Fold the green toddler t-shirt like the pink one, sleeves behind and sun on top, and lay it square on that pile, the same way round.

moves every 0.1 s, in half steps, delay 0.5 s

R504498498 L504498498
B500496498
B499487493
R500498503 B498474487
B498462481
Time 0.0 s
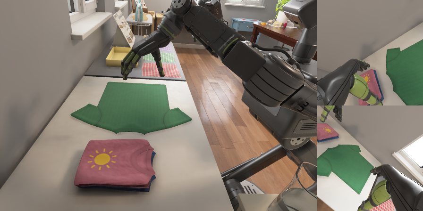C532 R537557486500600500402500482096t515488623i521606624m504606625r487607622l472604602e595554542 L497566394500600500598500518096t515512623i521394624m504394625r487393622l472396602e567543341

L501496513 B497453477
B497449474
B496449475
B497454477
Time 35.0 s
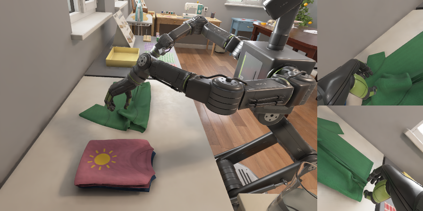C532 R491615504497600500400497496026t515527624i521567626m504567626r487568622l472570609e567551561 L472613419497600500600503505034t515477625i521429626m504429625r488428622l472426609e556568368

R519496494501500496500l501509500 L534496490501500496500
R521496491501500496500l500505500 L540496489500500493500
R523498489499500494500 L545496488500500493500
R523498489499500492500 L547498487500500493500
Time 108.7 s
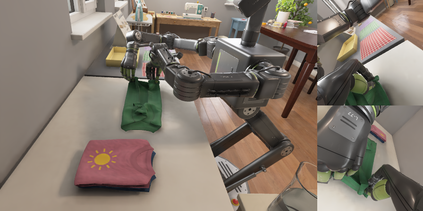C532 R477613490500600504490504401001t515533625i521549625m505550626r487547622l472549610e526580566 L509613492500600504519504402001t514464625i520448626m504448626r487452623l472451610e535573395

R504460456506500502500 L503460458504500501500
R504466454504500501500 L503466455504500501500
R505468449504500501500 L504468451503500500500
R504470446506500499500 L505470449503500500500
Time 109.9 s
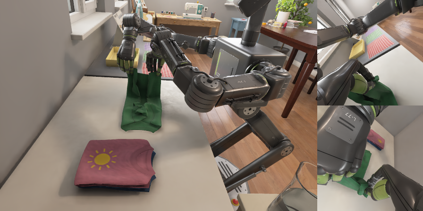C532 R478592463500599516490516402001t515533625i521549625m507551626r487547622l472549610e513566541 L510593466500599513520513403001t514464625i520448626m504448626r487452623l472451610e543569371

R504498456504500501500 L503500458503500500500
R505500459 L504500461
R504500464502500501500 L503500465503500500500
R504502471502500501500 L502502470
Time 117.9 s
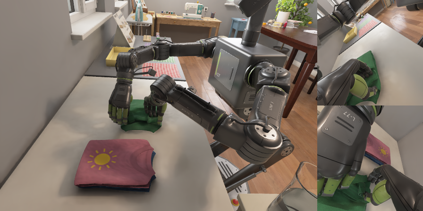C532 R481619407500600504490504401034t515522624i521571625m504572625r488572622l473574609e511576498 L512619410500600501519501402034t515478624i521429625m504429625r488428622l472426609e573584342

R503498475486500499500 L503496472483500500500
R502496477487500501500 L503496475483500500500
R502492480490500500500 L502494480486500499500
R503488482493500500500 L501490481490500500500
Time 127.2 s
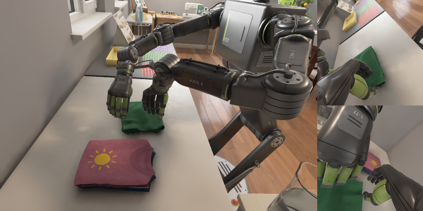C532 R480608403500599484491484402034t515522624i521571625m504572625r488572622l473574609e514557503 L511608402503599485535485407034t515478624i521429625m504429625r488428622l472426609e575550342

R499500539 L497498525508482503500
R498498523499498502500e500498517 L499498514504488501500
L501498508502496501500
hold
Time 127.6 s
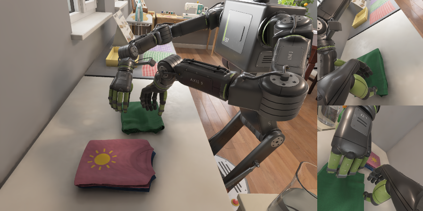C532 R480609413499598482493482402034t515522624i521571625m504572625r488572622l473574609e514559514 L510608409504600492552491415034t515478624i521429625m504429625r488428622l472426609e575552343

R503498502
hold
hold
R501500506 L500500500502492501500
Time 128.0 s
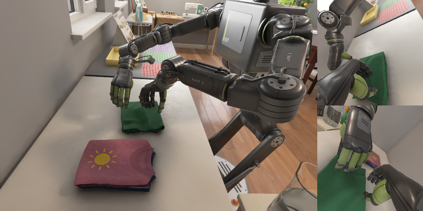C532 R479609419499598480495480402034t515522624i521571625m504572625r488572622l473574609e514560519 L509608413503600496562495421034t515478624i521429625m504429625r488428622l472426609e575554343

R500502510497500500500 L500502500505482504500
R501504513497498500500 L500504500507476507500
R499504514496498499500 L499506502509474509500
R500506517496498499500 L497508500509470511500
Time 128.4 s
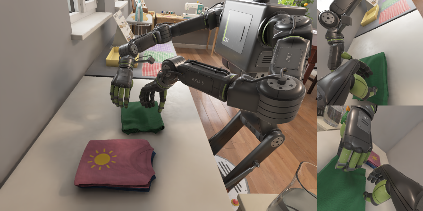C532 R479609419499598481495481402034t515522624i521571625m504572625r488572622l473574609e514560519 L509608413503600497561496421034t515478624i521429625m504429625r488428622l472426609e575554343

R499508519497496500500 L497508500509466511500
R499508519497496500500 L499508502508464513500
R499508519496498499500 L499508502508464513500
R499508519494498501500 L499508502508464513500
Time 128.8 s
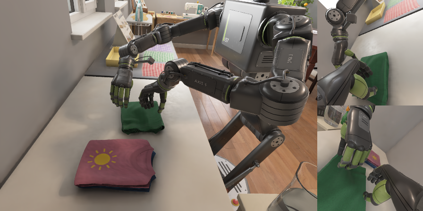C532 R479610421499598479496479402034t515522624i521571625m504572625r488572622l473574609e515561521 L508609413499600501571501430034t515478624i521429625m504429625r488428622l472426609e579556342

R499506519494496501500 L498508503507466515500
R500506517 L498508503505468514500e512536514
R500506517497498500500 L499508502503470512500
R501504513497498500500 L499506502502476511500
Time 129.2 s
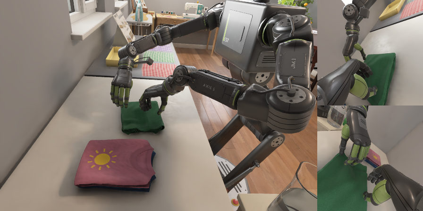C532 R478612424500597477498477403034t515522624i521571625m504572625r488572622l473574609e516564523 L507612413490599506586512450034t515478624i521429625m504429625r488428622l472426609e585562342

R500502510498498499500 L499504502501480508500
R500500507 L499500502501488506500
hold
hold
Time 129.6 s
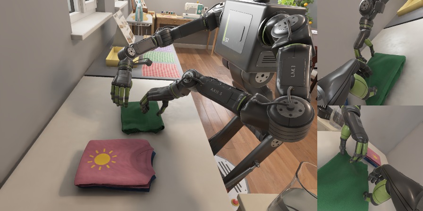C532 R477614428500596474500474404034t515522624i521571625m504572625r488572622l473574609e518566526 L506614413479597507594522474034t515478624i521429625m504429625r488428622l472426609e588570345

hold
R503504502 L502506501
R503510502499498502500 L503512502
R504516501 L503518502497500500500
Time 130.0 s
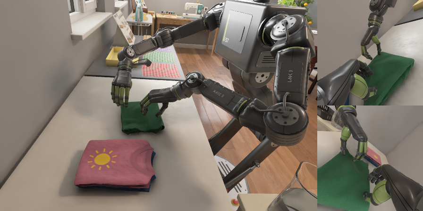C532 R477615429501596472501472404034t515522624i521571625m504572625r488572622l473574609e518567526 L506615413473596505595528485034t515478624i521429625m504429625r488428622l472426609e589574347

R503518500 L502520501
R503518500 L503518500
R502512501 L503512502
R503506502 L503506502
L502502501
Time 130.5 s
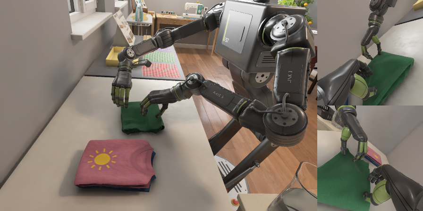C532 R477617430500596472502472404034t515522624i521571625m504572625r488572622l473574609e519568526 L506617413473596505595528485034t515478624i521429625m504429625r488428622l472426609e590575347

hold
R502500501
hold
hold
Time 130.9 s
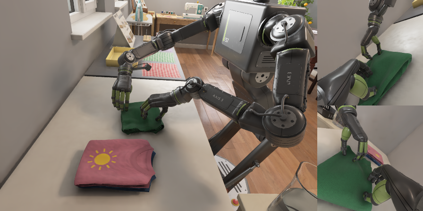C532 R477620429500596472502472404034t515522624i521571625m504571625r488572622l473574609e519570525 L506620413473596504595528485034t515478624i521429625m504429625r488428622l472426609e591576348

hold
Rt500499501 L502500501
hold
hold
R502500501t501498500 L500500503t500501500
hold
L502500501
L502500501
Rt500498500
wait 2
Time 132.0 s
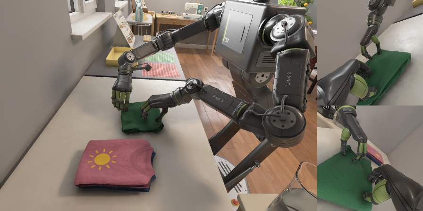C532 R477620429500596472502472404034t515522624i521571625m504571625r488572622l473574609e519570525 L506621413473596504595527485034t515478624i521429625m504429625r488428622l472426609e591576348

hold
L500500500
R502500504500504500500 L498500499500504500500
R503500507500508500500 L495500496500506500500
R505500511500510500500 L494498495500508500500
R503502512500512500500 L492498494500508500500
R502502514500514500500 L490498493499510502500
R505502514500514500500 L489500495499510502500
R507502515500516500500t500496501 L486498495500512500500
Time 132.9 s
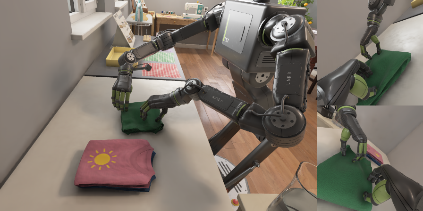C532 R477620430500596472500472404034t515522624i521571625m504571625r488572622l473574609e520570526 L505621413473596504595527483034t515478624i521429625m504429625r488428622l472426609e590576348

R507502515500518500500 L485498494500514500500
R505502516500518500500 L485498494500514500500
R508504516500520500500t500495501 L483498493500514500500
R508504516500522500500 L480498493500516500500
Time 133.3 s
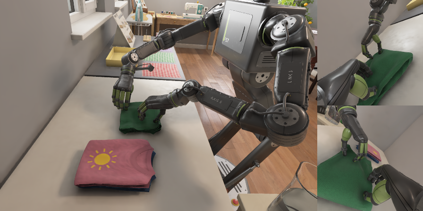C532 R478621432497596473490472404033t515523624i521571625m504572625r488572622l473574609e520569531 L503621412473596506593527476034t515478624i521429625m504429625r488428622l472426609e590573346

R511504515500522500500t500494501 L480496493500516500500
R511504515500524500500t500493501 L479496495502516501500
R514504515500524500500 L478498496502518501500t499501501
R514506515500524500500t500492501 L476498495499518502500
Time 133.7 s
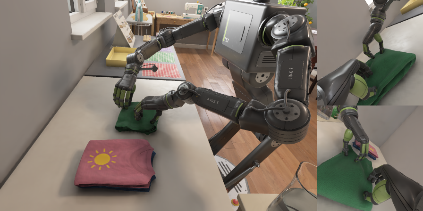C532 R478621435493596473477472407032t515524624i521571625m504571625r488572622l473574609e521568536 L499621410474596509590527466034t515478624i521429625m504429625r488428622l472426609e587569345

R513506512500524500500 L475496497499518502500t499500500
R509506509500518500500t501492501 L484496498
Rt501491501 L496498499500504500500
L502500501
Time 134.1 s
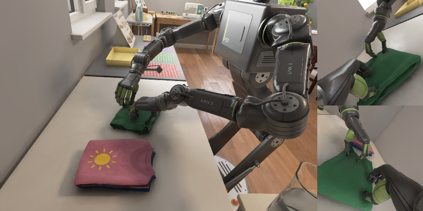C532 R480621438488596475462472412032t515524624i521571625m504571625r488572622l473574609e524570541 L495621409476596513585527455035t515478625i521429625m504429625r488428622l472426609e583563343

Rt501490501 Lt499500500
hold
hold
hold
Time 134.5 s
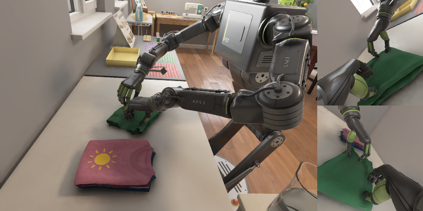C532 R481621439485596476452472417032t515524624i521571625m504571625r488572622l473574609e527575542 L491621408476596514581527448034t515478625i521429625m504429625r488428622l472426609e578558343

R505504504t501490500
L500500503t500499500
R507504507501510498500 L490502503500508500500
R512504511501520498500t501493501r500498500l500498500 L479502502500516500500
R516504509500526500500t500503500i500499500m500498499r500494500l500494500 L473500500500518500500
R514506508500526500500t501509499i500496499m500497499 L472498497500518500500
R514506505500526500500t501511498i500495499m500497499 L471496499499518502500t499501500
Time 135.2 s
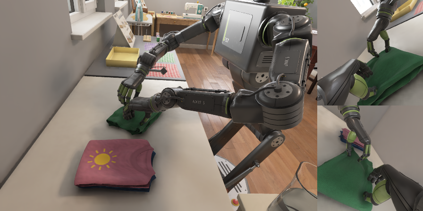C532 R481621439485596476452472417035t515521624i521571625m504571625r488572622l473574609e527575542 L491621408476596514581527448034t515478625i521429625m504429625r488428622l472426609e578558344

R515502503500526500500t501507499m500497500l500498500 L470496503500518500500
R516500499500526500500t501501500r500498500l500498500 L475496507500518500500
R514500498502526501500t500497501l500498500 L476496505502520501500
R511502498502524501500t500496502i500500501r500497500l500498500 L476496505502518501500
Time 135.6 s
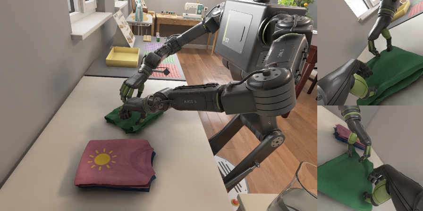C532 R483621441482596479438472426029t514525623i521570625m504570625r488567622l473569609e532581542 L486621408479596517574527439033t515477625i521429625m504429625r488428622l472426609e569548346

R511502498500524500500t500496501l500498500 L477496508500516500500
R511502498500522500500t500495501m500499500 L476496510499516502500
R512502497500520500500t501496501r500498500l500498500 L479500509499516502500
R511502495500520500500t501496501 L480500508499514502500
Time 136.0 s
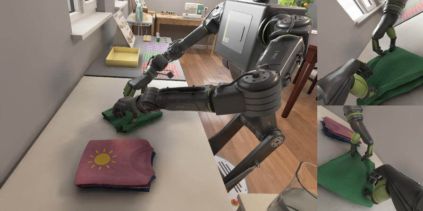C532 R486621441478596483426472439020t515531622i521566624m504567625r488565622l473567609e537588538 L480621409481596520565527429034t515478625i521429625m504429625r488428622l472426609e567556350

R511504495500520500500 L481500509500514500500t500500499
R510504497500518500500t501496501 L483500510500512500500
R508502496500516500500 L484500508500512500500
R507502493501514498500 L484500508499510502500
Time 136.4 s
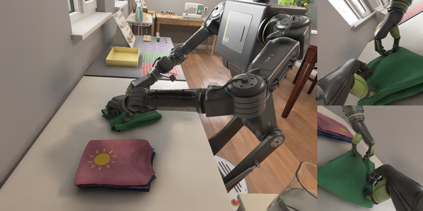C532 R488621441476596486417472452021t514530623i521567625m504567625r488562622l473564609e541593533 L475621410484596522556527422034t515478625i521429625m504429625r488428622l472426609e562560356

R506504495503512500500t501495501 L487500511500510500500
R505504496502510501500 L490500507500508500500t500500501
R505502496500510500500 L491500506500506500500
R505502496 L496500505499504502500
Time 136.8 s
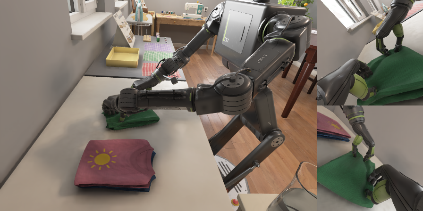C532 R489621440474596489411472464021t514530623i521567625m504567625r488561622l472563609e544596528 L471621412486596524548527417034t515478624i521429625m504429625r488428622l472426609e557562363

hold
hold
hold
hold
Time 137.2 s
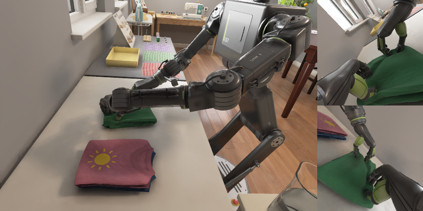C532 R490621439473596492408472471022t514530623i521567625m504566625r488561622l472563609e545597523 L468621413487596524543527414034t515478624i521429625m504429625r488428622l472426609e553562368

hold
R502496501 L502494501
R502490501 L502488501
R502482501 L502482501t499500500
R502478501 L503478500
R502474501t500499501 L504476501
R502474501 L503476502
